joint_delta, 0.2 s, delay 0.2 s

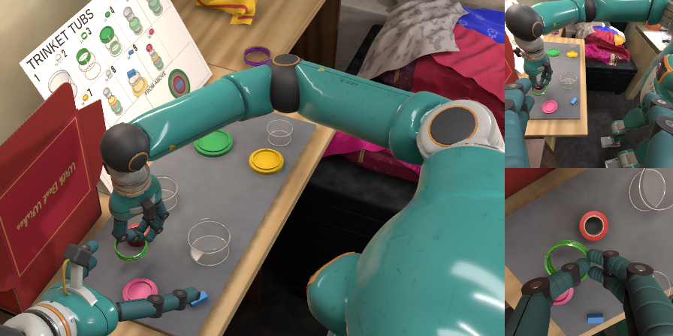R joints 81 46 -59 91 -109 100 0, 520 -165 73, 6 -15 -99, -51 -85 10, 0, tips 0 -7 145, 12 6 146, -12 6 146. L joints 56 45 -5 111 -64 87 -120, 394 77 305, -18 -89 -43, -98 16 7, 126, tips 0 75 145, 12 -74 147, -12 -74 147. Torso joints 462. Base. Camera 80 581 1048, 22 -68 -70, -95 -32 1

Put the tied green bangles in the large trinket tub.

R528545453589500502397500t500509496i500492497m500493497 L502501501501500500501500 B500500500
